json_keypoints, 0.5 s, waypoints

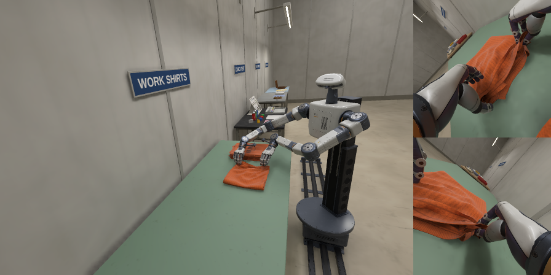R 700 -220 44, 32 34 -88, 61 64 47, 2, tips 17 34 126, 23 51 126, 8 52 127, -13 47 122, -27 49 109. L 534 -113 51, 23 12 -97, -86 -44 -26, 70, tips 15 -5 125, 21 -89 126, 4 -89 125, -13 -90 122, -28 -91 109. Base. Camera 1280 1080 795, -23 -92 -33, -95 28 -11
{"right": {"points": [660.8, -260.7, 150.0, 693.1, -227.0, 38.9, 706.5, -213.1, 49.2], "thumb": [16.6, 34.4, 125.5], "index": [23.0, 50.9, 125.9], "middle": [8.1, 51.7, 126.8], "ring": [-12.8, 47.3, 121.9], "little": [-27.3, 48.8, 108.7]}, "left": {"points": [506.0, -127.3, 167.3, 495.4, -132.5, 39.7, 572.2, -92.9, 63.2], "thumb": [15.0, -4.6, 124.6], "index": [21.0, -89.2, 125.7], "middle": [4.3, -89.1, 125.1], "ring": [-12.7, -89.9, 121.8], "little": [-27.7, -91.1, 108.6]}, "base": [0.0, 0.0, 0.000]}

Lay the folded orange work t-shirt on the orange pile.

{"right": {"points": [660.9, -260.8, 150.5, 693.7, -226.4, 39.8, 706.0, -213.7, 49.2], "thumb": [19.2, 71.0, 108.6], "index": [18.3, 30.6, 116.5], "middle": [5.3, 39.5, 120.4], "ring": [-12.7, 47.9, 121.7], "little": [-27.2, 48.7, 108.7]}, "left": {"points": [507.4, -128.2, 140.9, 496.0, -134.2, 13.4, 573.0, -93.2, 36.4], "thumb": [15.1, -4.0, 124.5], "index": [21.1, -90.0, 125.6], "middle": [4.3, -88.6, 125.1], "ring": [-12.7, -89.7, 121.8], "little": [-27.8, -91.3, 108.7]}, "base": [0.0, -0.1, 0.000]}
